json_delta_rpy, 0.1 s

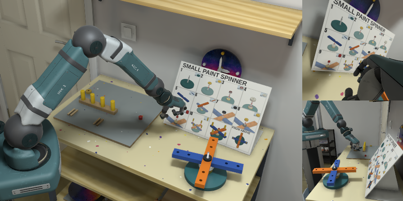R 628 225 142, -5 15 -99, 99 13 -3, 22, tips 17 21 106, 17 73 107, 6 44 74. Camera 171 -995 1135, 23 78 -57, 96 -27 2

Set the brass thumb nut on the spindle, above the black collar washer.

{"arm": {"position": {"x": -9.5, "y": 21.9, "z": -1.0}, "rotation": {"roll": -0.2, "pitch": 0.0, "yaw": 2.8}}}
